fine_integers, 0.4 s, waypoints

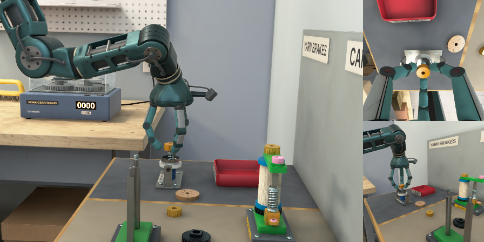R 472 -187 90, -1 0 -100, -81 -58 1, 34, tips 0 -26 153, 21 12 152, -22 13 153. Camera 105 -1197 365, 36 91 -20, 93 -36 3
47230,-18673,9010,27917,-14311,-56,3406,0,-2596,15274,2101,1213,15201,-2232,1289,15274

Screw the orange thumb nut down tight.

47298,-18748,9101,31228,-3432,30,1227,0,-2261,15282,1545,881,15280,-1523,868,15283
